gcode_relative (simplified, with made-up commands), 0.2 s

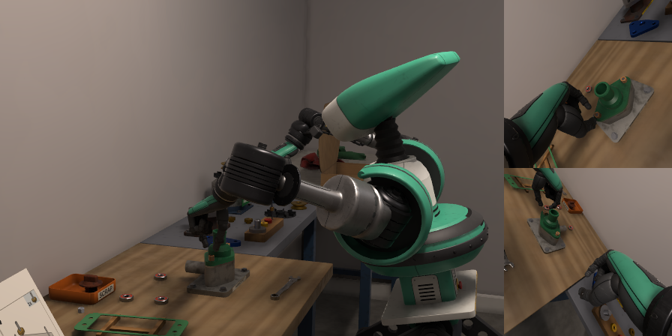R 421 -245 185, -1 2 -100, 86 51 0, 14, tips 15 26 124, 16 67 125, 7 43 74, -10 40 66, -21 39 60. L 487 61 114, 1 0 -100, -92 39 -1, 8, tips 15 -30 123, 16 -64 124, 7 -43 69, -10 -40 61, -21 -40 56. Base. Camera -102 1554 575, 31 -94 -17, -95 -31 1

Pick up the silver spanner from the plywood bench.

T2 G91 G1 X0.4 Y12.6 Z27.9 A0.0 B0.0 C0.0 S12.0
T2 M100 (thumb) 0.5 2.0 1.2
T2 M100 (index) -0.9 -1.6 0.3
T2 M100 (middle) 0.0 0.0 1.9
T2 M100 (ring) 0.0 0.0 2.0
T2 M100 (little) -0.5 -0.2 2.6
